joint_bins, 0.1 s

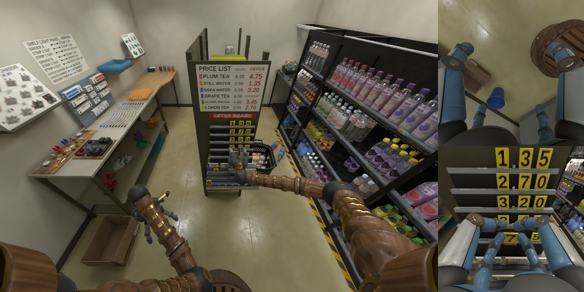R joints 41 59 -114 93 -27 -62 -122, 860 -127 229, 97 0 -25, -18 -71 -68, 35, tips 0 -25 174, 20 0 173, 5 29 177, -27 -5 176. L joints 101 -25 -65 121 -24 -108 44, 445 354 99, 0 0 -100, 0 -100 0, 195, tips 0 110 179, 110 0 179, 0 -110 179, -110 0 179. Torso joints 543. Base. Head 0 43. Camera 119 -1 973, 73 0 -68, 0 -100 0

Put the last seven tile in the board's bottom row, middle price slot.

128 127 128 120 123 135 134 25 128 128 128 128 128 128 128 128 128 128 128 128 128 128 128 128 128 128 128 255 128 128 128 128 128 128 128 128 128 128 128 128 128 128 128 128 128 128
